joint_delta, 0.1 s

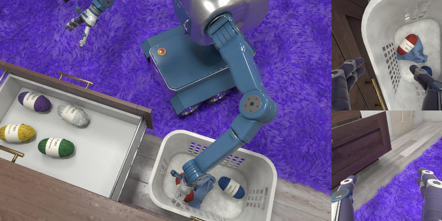R joints 137 17 122 -22 46 92, 627 -232 480, 86 20 -48, 14 -98 -16, 126, tips 0 -75 146, 12 74 147, -12 74 147. L joints 141 72 81 -79 -40 27, 474 650 345, 22 19 -96, -85 -44 -28, 98, tips 0 58 145, 12 -57 146, -12 -57 146. Torso joints 226. Camera 574 670 1512, -16 -32 -93, -90 44 0

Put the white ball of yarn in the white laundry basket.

L566497498608487432502t500501500i500498500m500498500
